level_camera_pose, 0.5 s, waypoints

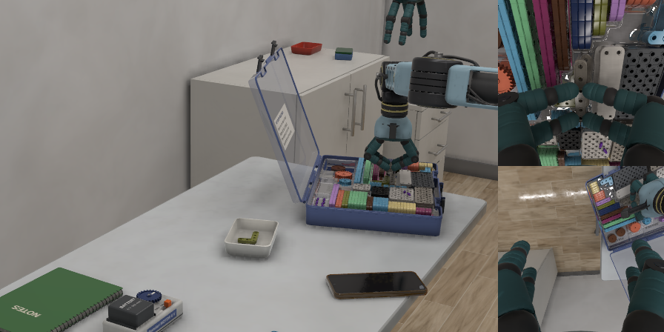R 381 322 1977, 0 100 0, -54 0 -84, 112, tips 19 -66 131, 19 66 131, -19 66 131, -19 -66 131. L 335 603 1789, 1 100 0, 98 -1 -19, 2, tips 19 9 109, 19 -10 110, -19 -9 109, -19 9 109. Camera 1413, 1 32 95, 100 -2 0
R595580744500600500446500416112t500500500i500500500m500500500r500500500 L584651697501600500598499481002t500500500i500500500m500500500r500500500

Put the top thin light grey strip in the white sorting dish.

L584645697501600500598499481000t500497498i500505497m500504497r500496498
